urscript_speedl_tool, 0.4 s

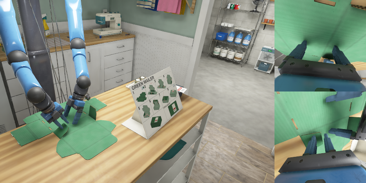R -342 669 811, 37 90 24, 60 -43 68, 28. L -332 691 891, -31 89 -35, 75 0 -66, 88. Base. Camera 711, 4 48 88, 100 -8 0

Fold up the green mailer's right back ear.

speedl(in_tool([0.010, 0.008, -0.112, 0.26, -0.15, -0.06]), a=5) # right
rq_move(132) # right
speedl(in_tool([0.000, 0.000, 0.000, 0.00, 0.00, 0.00]), a=5) # left
rq_move(16) # left
set_base([0.000, 0.000, 0.000])
